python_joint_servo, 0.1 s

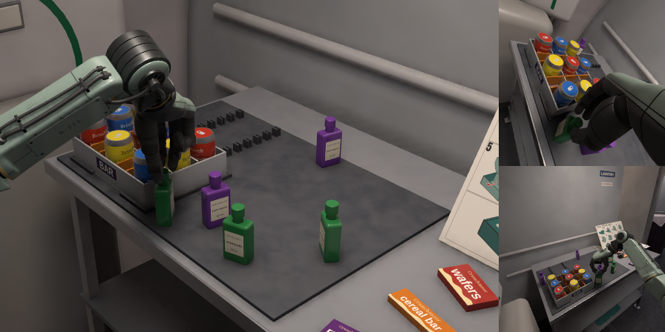R joints 42 -7 123 29 -92 -48, 425 -161 977, 0 0 -100, 98 22 0, 26, tips 19 33 148, 30 79 150, 8 79 149, -13 49 80. Torso joints 790. Camera -464 -716 1556, 80 36 -49, 40 -91 -1
arm.servo_j([0.734, -0.131, 2.141, 0.513, -1.599, -0.834])
arm.gripper.move(0.026)
arm.move_thumb(0.019, 0.033, 0.148)
arm.move_index(0.030, 0.079, 0.150)
arm.move_middle(0.008, 0.079, 0.149)
arm.move_ring(-0.013, 0.049, 0.080)
torso.move(0.790)

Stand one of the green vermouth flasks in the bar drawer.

arm.servo_j([0.734, -0.141, 2.122, 0.513, -1.571, -0.849])
arm.gripper.move(0.018)
arm.move_thumb(0.019, 0.038, 0.148)
arm.move_index(0.030, 0.075, 0.150)
arm.move_middle(0.008, 0.075, 0.149)
